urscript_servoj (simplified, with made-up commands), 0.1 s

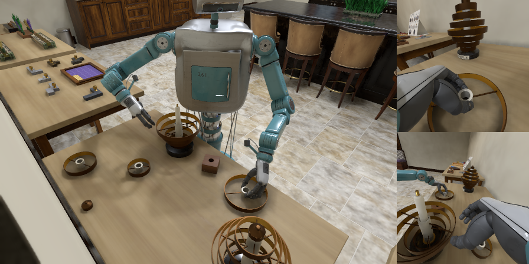R joints 21 59 -8 115 93 -69 8, 420 -242 960, -25 48 -84, 87 49 2, 45, tips 15 17 124, 21 77 125, 3 77 125. L joints 32 27 -30 83 26 -45 60, 612 191 788, 21 -53 -82, -93 -37 0, 27, tips 15 -24 124, 21 -66 125, 4 -67 125. Torso joints 291. Base. Camera 1228 70 1542, -79 -10 -61, -12 99 1
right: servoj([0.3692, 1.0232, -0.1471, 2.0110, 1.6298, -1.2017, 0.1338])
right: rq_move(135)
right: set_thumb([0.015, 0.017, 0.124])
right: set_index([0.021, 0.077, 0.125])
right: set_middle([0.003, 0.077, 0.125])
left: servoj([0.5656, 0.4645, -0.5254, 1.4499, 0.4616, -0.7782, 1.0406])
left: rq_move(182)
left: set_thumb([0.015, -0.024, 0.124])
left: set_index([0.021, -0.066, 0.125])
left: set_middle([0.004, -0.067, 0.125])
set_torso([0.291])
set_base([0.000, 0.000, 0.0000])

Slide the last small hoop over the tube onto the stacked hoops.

right: servoj([0.2173, 1.0744, -0.0203, 1.9315, 1.6404, -1.1149, 0.1021])
right: rq_move(134)
right: set_index([0.021, 0.076, 0.125])
right: set_middle([0.004, 0.077, 0.125])
left: servoj([0.5796, 0.4900, -0.5196, 1.5280, 0.4740, -0.8464, 1.0600])
left: rq_move(221)
left: set_thumb([0.016, -0.037, 0.121])
left: set_index([0.021, -0.057, 0.123])
left: set_middle([0.004, -0.064, 0.124])
set_base([0.000, 0.000, 0.0001])
